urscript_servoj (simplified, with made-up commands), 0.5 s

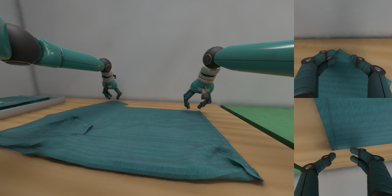R joints 96 21 -45 52 48 -71 -56, 733 6 35, 46 19 -87, -20 97 10, 36, tips 0 -27 145, 12 26 147, -12 26 146. L joints 86 64 -56 52 -117 57 -68, 742 506 38, 52 24 -82, 21 -97 -15, 38, tips 0 28 145, 12 -27 146, -12 -27 146. Torso joints 399. Base. Head 22 12. Camera 184 35 179, 91 37 -21, 38 -93 0
right: servoj([1.6674, 0.3686, -0.7856, 0.9112, 0.8402, -1.2394, -0.9820])
right: rq_move(183)
right: set_thumb([0.000, -0.027, 0.145])
right: set_index([0.012, 0.026, 0.147])
right: set_middle([-0.012, 0.026, 0.146])
left: servoj([1.4933, 1.1238, -0.9743, 0.9013, -2.0432, 0.9962, -1.1951])
left: rq_move(179)
left: set_thumb([0.000, 0.028, 0.145])
left: set_index([0.012, -0.027, 0.146])
left: set_middle([-0.012, -0.027, 0.146])
set_torso([0.399])
set_base([0.000, 0.000, 0.0000])
set_head([0.3851, 0.2106])

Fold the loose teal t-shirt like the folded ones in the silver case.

right: servoj([1.6612, 0.3651, -0.7875, 0.9065, 0.8364, -1.2309, -0.9823])
right: set_index([0.012, 0.026, 0.146])
left: servoj([1.4892, 1.1203, -0.9756, 0.8982, -2.0450, 0.9901, -1.1931])
set_base([0.000, 0.000, -0.0001])
set_head([0.3851, 0.2121])
